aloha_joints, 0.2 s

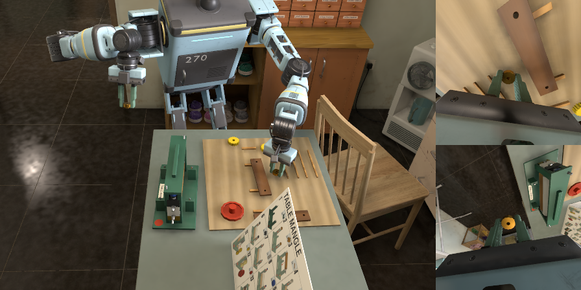R joints 133 74 -83 121 -92 102 -109, 445 -389 303, 30 -15 -94, 43 90 0, 27. L joints 101 9 -83 47 -103 85 -16, 641 106 34, 0 0 -100, -81 -58 0, 25. Torso joints 422. Base. Camera 1631 -495 1128, -71 26 -65, 32 95 4
[1.767, 0.149, -1.444, 0.821, -1.805, 1.477, -0.280, 0.23, 2.320, 1.283, -1.445, 2.110, -1.610, 1.787, -1.911, 0.24, 0.422, 0.000, 0.000, 0.000]

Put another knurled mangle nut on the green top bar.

[1.813, 0.178, -1.428, 0.910, -1.787, 1.541, -0.192, 0.00, 2.320, 1.284, -1.445, 2.111, -1.610, 1.787, -1.911, 0.00, 0.422, 0.000, 0.000, 0.000]
